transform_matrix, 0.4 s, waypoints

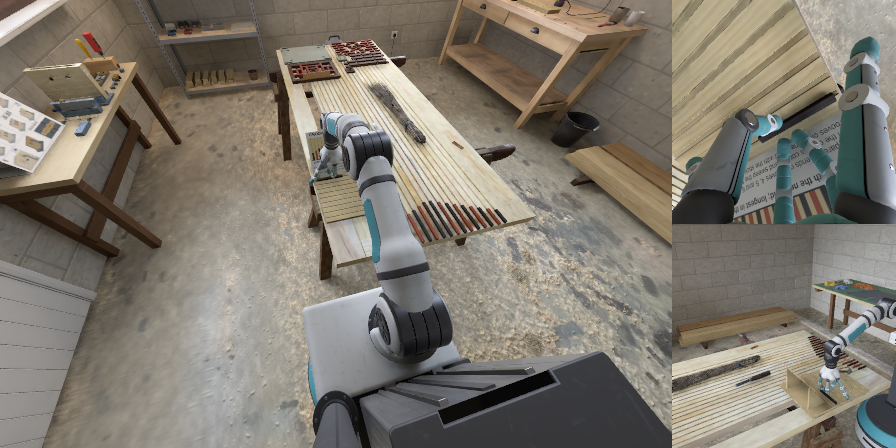R 769 -15 805, -1 0 -100, 100 1 -1, 19, tips 0 -17 146, 103 -34 137, 11 14 147, -10 14 146, -111 -36 131. Base. Head -15 56. Camera 13 169 1538, 54 -14 -83, -26 -97 0
matrix: -0.012 1.000 -0.009 0.769 1.000 0.012 -0.002 -0.015 -0.002 -0.009 -1.000 0.805; gripper: 0.019; thumb: 0.000 -0.017 0.146; index: 0.103 -0.034 0.137; middle: 0.011 0.014 0.147; ring: -0.010 0.014 0.146; little: -0.111 -0.036 0.131
base: 0.000 0.000 0.000
head: -0.260 0.978

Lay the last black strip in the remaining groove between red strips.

matrix: 0.006 1.000 -0.006 0.778 1.000 -0.006 0.005 -0.001 0.005 -0.006 -1.000 0.801; thumb: 0.000 -0.018 0.146; index: 0.108 -0.035 0.134; middle: 0.010 0.014 0.146; little: -0.113 -0.037 0.129
head: -0.257 0.978
